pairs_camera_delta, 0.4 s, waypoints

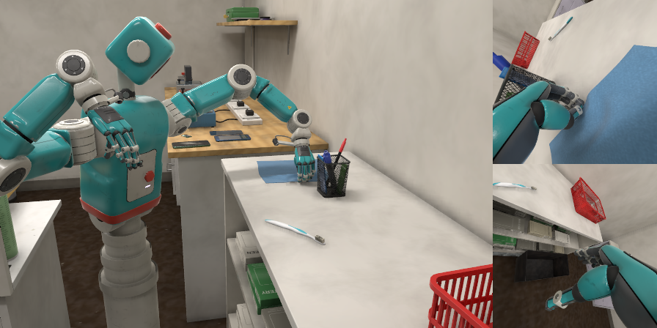R -215 -10 713, 0 95 32, 83 18 -53, 63, tips 10 -8 81, 14 69 82, 3 70 83, -8 70 80, -19 69 68. L 149 42 1148, 0 95 32, -10 -32 94, 0, tips 11 -34 77, 14 -37 81, 3 -36 81, -8 -36 80, -18 -37 72. Camera 409, 0 -95 -32

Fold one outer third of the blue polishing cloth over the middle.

R: position x=+1 y=-1 z=+1 rotation rx=-0.1 ry=+0.0 rz=+0.0 | L: position x=-2 y=-22 z=+7 rotation rx=-7.4 ry=+0.2 rz=-0.6 thumb thumb_x=+1 thumb_y=-8 thumb_z=-4 index index_x=-1 index_y=+9 index_z=-3 middle middle_x=+0 middle_y=+3 middle_z=-1 ring ring_x=+0 ring_y=+2 ring_z=+0 little little_x=+0 little_y=+2 little_z=+0
